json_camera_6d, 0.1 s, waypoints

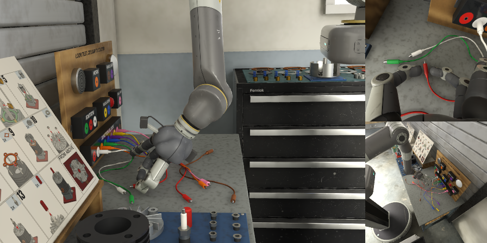R -110 153 1034, -63 74 23, -7 -35 93, 17, tips 0 -21 158, 30 123 159, 0 19 160, -30 125 157. Base. Camera 411, -3 -97 -24
{"arm": {"position": [-0.110, 0.153, 1.034], "rotation": [-0.770, -0.577, -0.272, -0.067, -0.350, 0.934], "gripper": 0.017, "thumb": [0.000, -0.021, 0.158], "index": [0.030, 0.123, 0.159], "middle": [0.000, 0.019, 0.160], "ring": [-0.030, 0.125, 0.157]}, "base": [0.000, 0.000, 0.000]}

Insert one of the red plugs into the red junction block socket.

{"arm": {"position": [-0.109, 0.154, 1.034], "rotation": [-0.769, -0.573, -0.284, -0.077, -0.358, 0.931], "gripper": 0.010, "thumb": [0.000, -0.017, 0.158], "index": [0.030, 0.125, 0.157], "middle": [0.000, 0.015, 0.160], "ring": [-0.030, 0.125, 0.157]}, "base": [0.000, 0.000, 0.000]}
